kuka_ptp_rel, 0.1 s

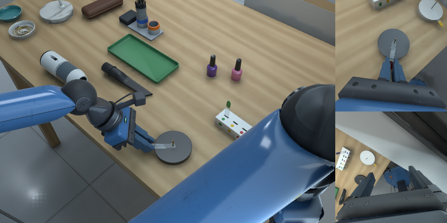R joints -19 30 86 0 -115 -151, 568 -49 247, 0 0 -100, -18 -98 0, 94. L joints 16 -20 98 20 -47 144, 410 253 24, 57 -10 -82, -17 -98 0, 11. Torso joints 801. Camera 404 -204 720, 8 62 -78, 98 -17 -3

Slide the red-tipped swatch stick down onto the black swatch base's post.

R: PTP_REL {A1 0.00, A2 -0.03, A3 0.07, A4 0.00, A5 -0.03, A6 0.00}
L: PTP_REL {A1 -0.04, A2 -0.12, A3 0.09, A4 0.06, A5 0.11, A6 -0.04}
L: GRIP(30.0)
